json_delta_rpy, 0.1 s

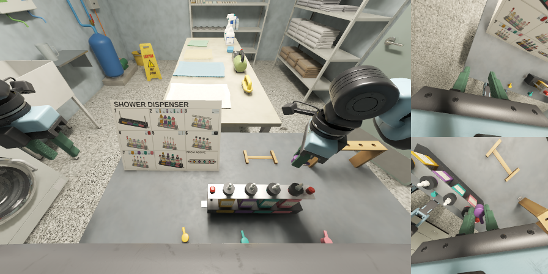R 395 -263 1002, 1 -1 -100, 85 -53 1, 21. L 381 358 1054, 1 -1 -100, 15 -99 1, 42. Base. Head 0 48. Camera 182 0 1334, 67 0 -74, 0 -100 0

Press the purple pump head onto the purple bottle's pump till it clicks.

{"right": {"position": {"x": -8.5, "y": 18.3, "z": 2.5}, "rotation": {"roll": 0.0, "pitch": 0.0, "yaw": -8.4}, "grip": 0.00}}
